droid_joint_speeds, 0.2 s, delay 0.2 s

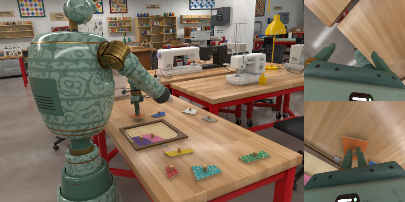R joints 46 24 -64 104 89 -124 -2, 398 -92 47, 0 0 -100, 94 35 0, 16. L joints 47 -17 38 96 28 -158 25, 484 336 135, 1 0 -100, 0 -100 0, 110. Torso joints 348. Base. Camera -747 -898 547, 82 50 -29, 50 -86 -5

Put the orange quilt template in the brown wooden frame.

[-0.28, 0.65, 0.35, 0.46, 0.14, 0.02, -1.76, 1.00, -0.01, 0.01, 0.00, -0.02, 0.01, 0.01, 0.00, 0.00, 0.003, 0.000, 0.000, 0.00]
